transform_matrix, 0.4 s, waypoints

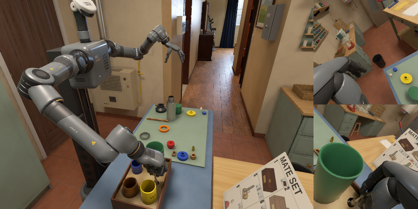R 509 -543 123, -1 5 -100, 99 14 -1, 7, tips 16 33 123, 24 56 125, 6 58 124, -13 40 59. L 565 215 377, 0 0 -100, -100 0 0, 96, tips 17 13 122, 29 -106 123, 6 -107 125, -18 -107 121. Base. Camera 589 -1009 663, -12 88 -46, 99 11 -4
right matrix: -0.138 0.990 -0.012 0.509 0.989 0.138 0.049 -0.543 0.050 -0.005 -0.999 0.123; gripper: 0.007; thumb: 0.016 0.033 0.123; index: 0.024 0.056 0.125; middle: 0.006 0.058 0.124; ring: -0.013 0.040 0.059
left matrix: 0.000 -1.000 0.000 0.565 -1.000 0.000 0.000 0.215 0.000 0.000 -1.000 0.377; gripper: 0.096; thumb: 0.017 0.013 0.122; index: 0.029 -0.106 0.123; middle: 0.006 -0.107 0.125; ring: -0.018 -0.107 0.121
base: 0.000 0.000 0.000

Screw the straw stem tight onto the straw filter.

right matrix: 0.081 0.997 -0.004 0.514 0.995 -0.080 0.051 -0.543 0.050 -0.008 -0.999 0.124; gripper: 0.000; thumb: 0.018 0.043 0.121; index: 0.024 0.051 0.123; middle: 0.006 0.054 0.123; ring: -0.013 0.041 0.058
left matrix: 0.000 -1.000 0.000 0.567 -1.000 0.000 0.000 0.215 0.000 0.000 -1.000 0.376
